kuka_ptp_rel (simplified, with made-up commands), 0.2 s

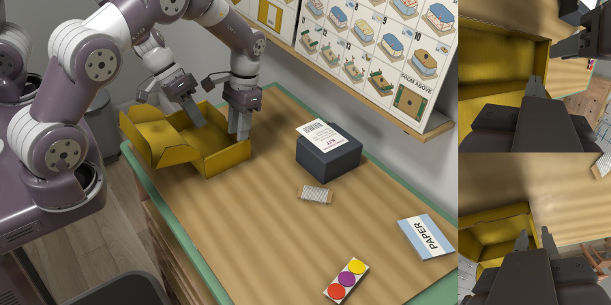R joints -11 42 16 79 -3 55 13, 473 -117 115, -21 -8 -97, 1 -100 8, 30. L joints -22 3 59 92 91 22 -63, 406 -43 130, 24 -50 -83, -6 -86 50, 0. Torso joints 758. Base. Camera 43 -857 814, 35 66 -67, 85 -52 -6

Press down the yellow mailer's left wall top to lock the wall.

R: PTP_REL {A1 0.00, A2 0.08, A3 -0.04, A4 -0.09, A5 0.00, A6 0.07, A7 0.00}
L: PTP_REL {A1 0.66, A2 10.94, A3 -16.98, A4 6.44, A5 -16.61, A6 -3.09, A7 15.07}
L: GRIP(5.0)
